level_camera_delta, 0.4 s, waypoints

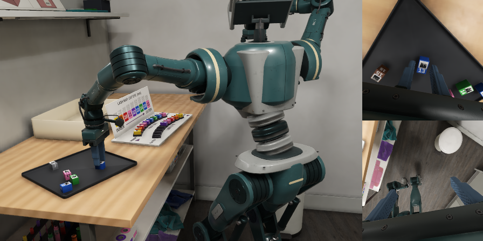R 350 179 1650, 0 100 0, 89 0 46, 110. L -300 457 1060, 1 100 1, -20 1 -98, 31. Base. Camera 1314, -1 29 96, 100 4 0

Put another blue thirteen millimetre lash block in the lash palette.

R500500500 L500507500500500500500 B500500500
